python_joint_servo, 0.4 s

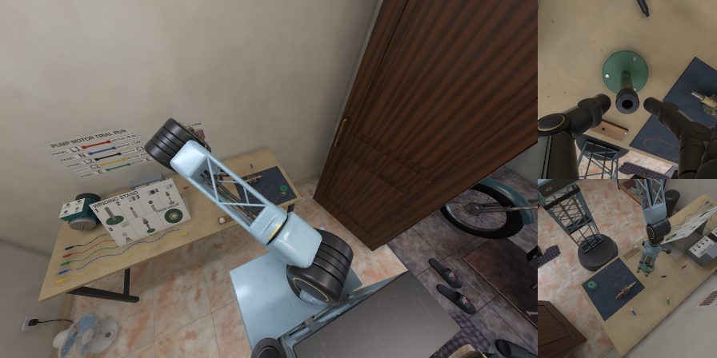R joints -34 65 -28 85 -141 -39 -125, 789 194 154, 2 -3 -100, 41 -91 3, 44, tips 0 -35 176, 30 125 157, 0 33 178, -30 125 157. Torso joints 750. Base. Camera 9 172 1092, 57 -26 -78, -42 -91 0
arm.servo_j([-0.588, 1.139, -0.486, 1.483, -2.460, -0.676, -2.185])
arm.gripper.move(0.044)
arm.move_thumb(0.000, -0.035, 0.176)
arm.move_index(0.030, 0.125, 0.157)
arm.move_middle(0.000, 0.033, 0.178)
arm.move_ring(-0.030, 0.125, 0.157)
torso.move(0.750)
base.move(0.000, 0.000, 0.000)

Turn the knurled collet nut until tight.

arm.servo_j([-0.464, 1.092, -0.308, 1.495, -2.665, -0.598, -2.833])
arm.move_middle(0.000, 0.032, 0.178)
